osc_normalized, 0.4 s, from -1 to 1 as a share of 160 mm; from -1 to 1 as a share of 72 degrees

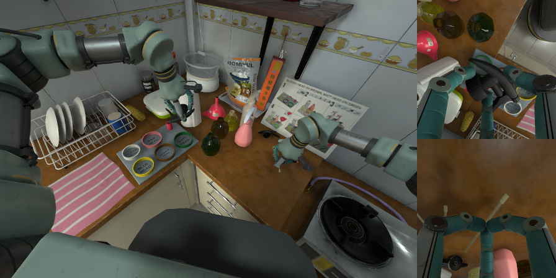R 542 -212 72, 3 15 -99, -2 99 14, 2, tips 0 -10 132, 7 5 133, -7 5 133. L 539 199 299, 18 -13 -98, -92 -37 -12, 45, tips 0 36 149, 25 -13 151, -25 -13 151. Base. Head 11 49. Camera 104 16 672, 64 13 -75, 19 -98 0

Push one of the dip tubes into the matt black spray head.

[-0.094, 0.225, 0.252, 0.217, -0.132, 0.206, 1.00, 0.000, 0.000, 0.000, 0.000, 0.000, 0.000, 0.000, 0.000, 0.000, -0.002, -0.003, 0.002, 0.000, 0.000, 0.000, 0.57, 0.000, 0.000, 0.000, 0.000, 0.000, 0.000, 0.000, 0.000, 0.000, 0.000, 0.000, 0.000, 0.000, 0.000]
